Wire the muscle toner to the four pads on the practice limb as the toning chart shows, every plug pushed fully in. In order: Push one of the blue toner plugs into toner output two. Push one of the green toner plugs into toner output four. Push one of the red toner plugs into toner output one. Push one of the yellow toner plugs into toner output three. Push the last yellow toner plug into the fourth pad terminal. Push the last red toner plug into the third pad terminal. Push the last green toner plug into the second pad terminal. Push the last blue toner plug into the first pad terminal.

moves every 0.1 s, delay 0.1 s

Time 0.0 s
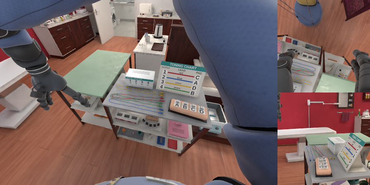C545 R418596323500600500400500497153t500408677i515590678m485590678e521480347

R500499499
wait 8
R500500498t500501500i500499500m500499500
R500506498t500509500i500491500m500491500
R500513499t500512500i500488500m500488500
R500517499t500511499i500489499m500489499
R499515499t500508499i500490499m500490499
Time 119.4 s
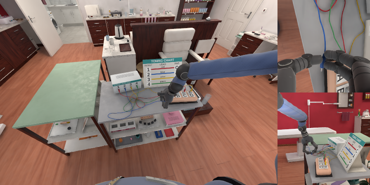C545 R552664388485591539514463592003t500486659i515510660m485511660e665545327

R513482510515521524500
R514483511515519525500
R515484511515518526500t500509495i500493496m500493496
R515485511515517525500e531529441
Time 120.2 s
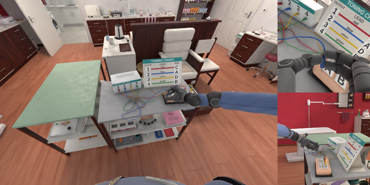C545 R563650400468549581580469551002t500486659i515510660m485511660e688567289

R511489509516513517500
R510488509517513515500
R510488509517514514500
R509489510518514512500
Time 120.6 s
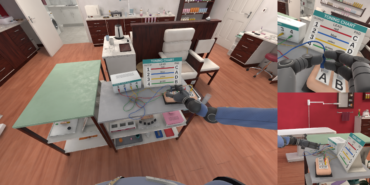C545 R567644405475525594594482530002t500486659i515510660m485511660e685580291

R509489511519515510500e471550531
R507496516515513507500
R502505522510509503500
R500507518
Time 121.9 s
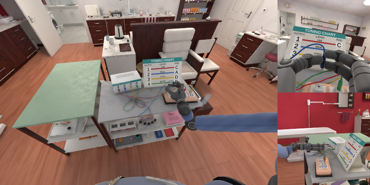C545 R572643415493499600599491507002t500486659i515510660m485512660e673598304

R500514498501500502500
R500515498501500502500e499515492
R499515499e499515491
R499515498500500501500e498510496
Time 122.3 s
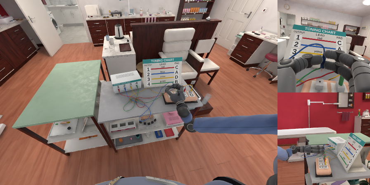C545 R572649415493498600599493507002t500486659i515510660m485512660e672604302

R498511499
R498509499
R499507499
R500507498
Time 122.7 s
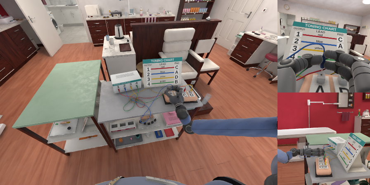C545 R572654415493498600600494507002t500486659i515510660m485512660e671606302

R500506499
R499504499
R499503499
hold
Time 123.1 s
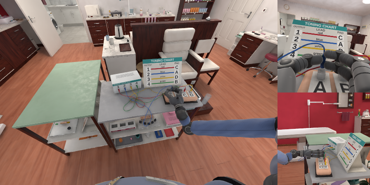C545 R572657415493498600600494507002t500486659i515510660m485511660e670608302

hold
R499500498
hold
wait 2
R499502499t500513491i500489493m500489494
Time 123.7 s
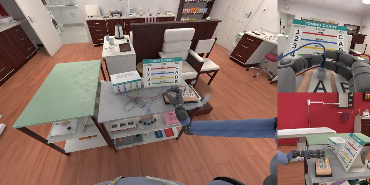C545 R572657415493498600600494507002t500486659i515510660m485511660e670608302

R498503499t500514491i500488493m500488494e501504495
R498505499e501507492
R499506498e501507492
R499507498e500506495
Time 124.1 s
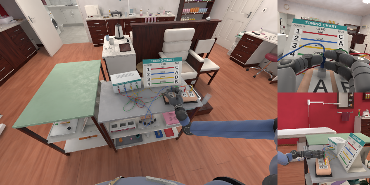C545 R572659415493498600600494507002t500486659i515510660m485511660e670611300

R499508498
hold
R499504499
hold
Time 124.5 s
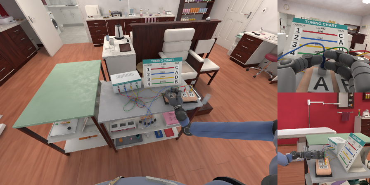C545 R572660416493498600600494507002t500486659i515509660m485511660e670612300

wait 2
R499501499t500508496i500494497m500494497
R499499499t500501500i500499500m500499500
Rt500498500i500502500m500501500
R499499498t500497500i500503500m500503500
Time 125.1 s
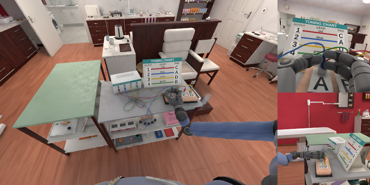C545 R572660415493498600600494507003t500486659i515510661m485512661e670611300

R499499493t500496500i500504500m500504500
R500497485t500492500i500509500m500508500
R500493471t500489500i500514500m500512500e508497488
R501488460e512497481
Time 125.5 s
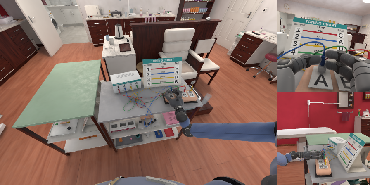C545 R572660411493498600600494507015t500479659i515516660m485517661e671611296

R501482459t500495499e514502471
R501477462t500499499e515500470
R501477469e513498474
R500480476e511499477
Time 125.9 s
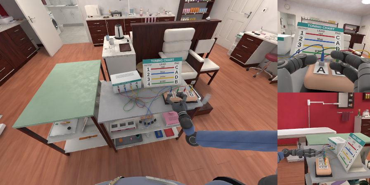C545 R573652394493499600600494507031t500473658i515526661m485526661e677611285

R499488486e507502481
R499494494e504503487
hold
hold
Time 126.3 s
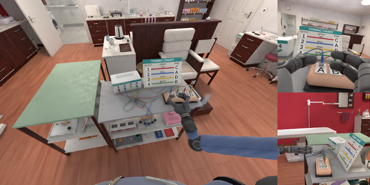C545 R574648390493499600600494507031t500473658i515526661m485526661e678613280

hold
hold
hold
R498498498
hold
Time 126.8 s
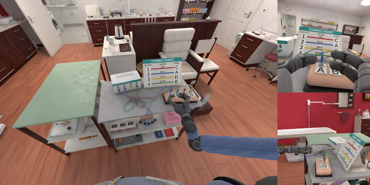C545 R574648389493498600600494507031t500473658i515526661m485526661e678613280

hold
hold
hold
hold
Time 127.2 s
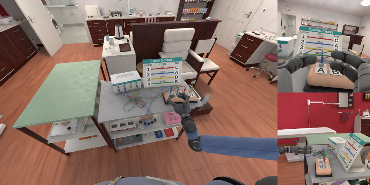C545 R574648389493498600600494507031t500473658i515526661m485526661e678613280

hold
hold
hold
hold
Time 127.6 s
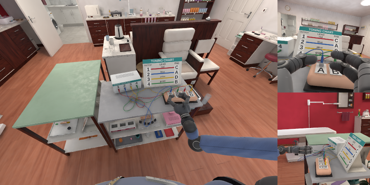C545 R574648389493498600600494507031t500473658i515526661m485526661e678613280

done
